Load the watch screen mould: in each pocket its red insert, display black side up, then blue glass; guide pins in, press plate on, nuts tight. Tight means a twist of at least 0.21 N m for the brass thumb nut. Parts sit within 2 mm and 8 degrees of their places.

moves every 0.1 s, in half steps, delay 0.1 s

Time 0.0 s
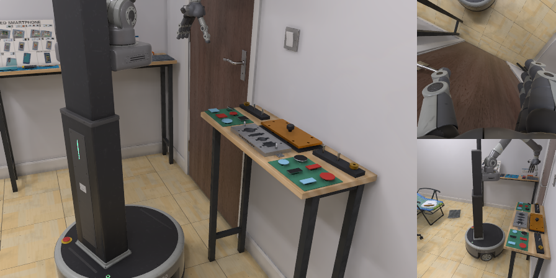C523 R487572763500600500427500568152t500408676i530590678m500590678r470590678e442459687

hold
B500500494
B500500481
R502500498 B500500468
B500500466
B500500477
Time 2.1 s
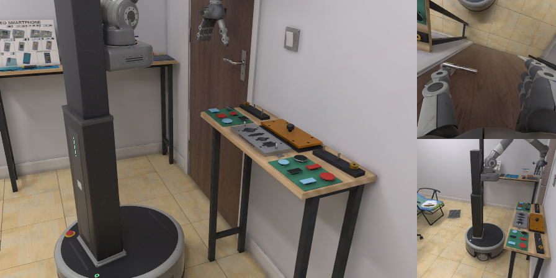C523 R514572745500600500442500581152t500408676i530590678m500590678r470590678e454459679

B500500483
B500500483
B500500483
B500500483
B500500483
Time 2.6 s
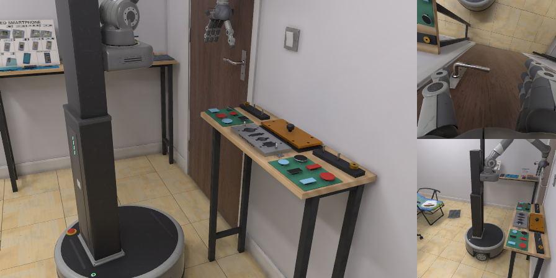C523 R522572737500600500447500585152t500408676i530590678m500590678r470590678e458459675

B500500484
B500500485
B500500486
B500500487
B500500488
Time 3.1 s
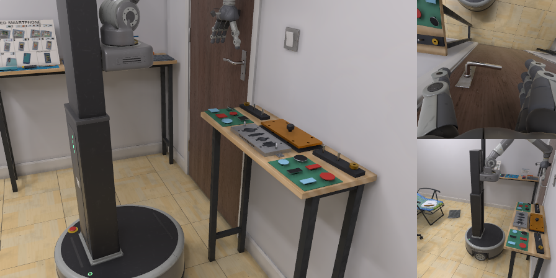C523 R529572730500600500452500588152t500408676i530590678m500590678r470590678e462459672

B500500489
B500500490
B500500492
B500500494
B500500495
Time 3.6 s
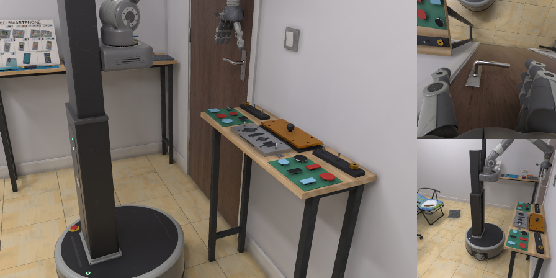C523 R533572725500600500455500590152t500408676i530590678m500590678r470590678e464459670

hold
B500500499
hold
B500500499
B500500498
B500500497
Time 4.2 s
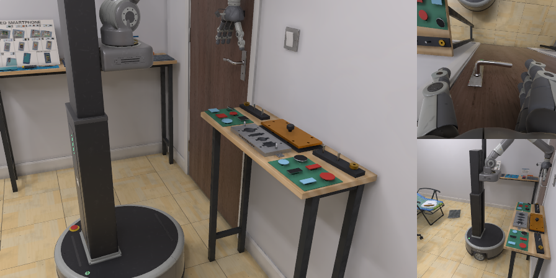C523 R534572724500600500456500590152t500408676i530590678m500590678r470590678e464459669

B500500496
B500500495
B500500494
B500500493
B500500493
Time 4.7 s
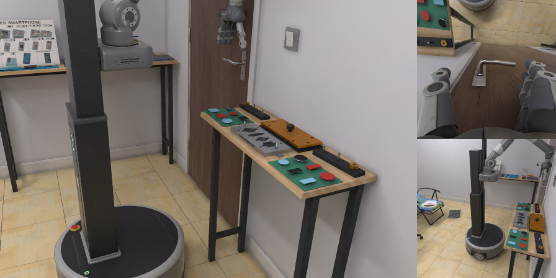C523 R536572722500600500458500591152t500408676i530590678m500590678r470590678e465459668

B500500493
B500500492
B500500492
B500500492
B500500492
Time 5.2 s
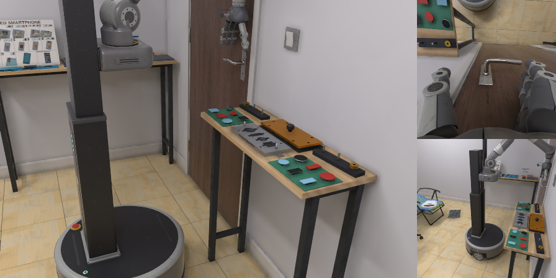C523 R539572718500600500461500592152t500408676i530590678m500590678r470590678e467459666

B500500491
B500500491
B500500492
B500500492
B500500492
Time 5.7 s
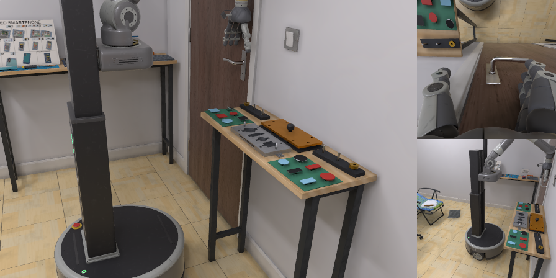C523 R542572714501600500463500593152t500408676i530590678m500590678r470590678e468459664

B500500493
B500500494
B500500494
B500500495
B500500496
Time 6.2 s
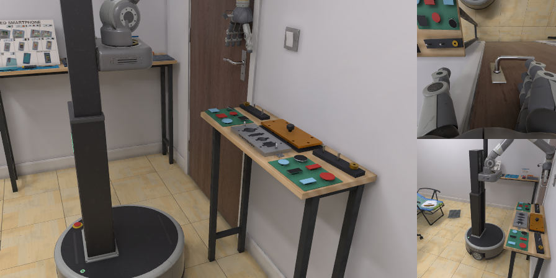C523 R544572710502600500465501594152t500408676i530590678m500590678r470591678e468458663

B500500497
B500500497
hold
Rr500498501
hold
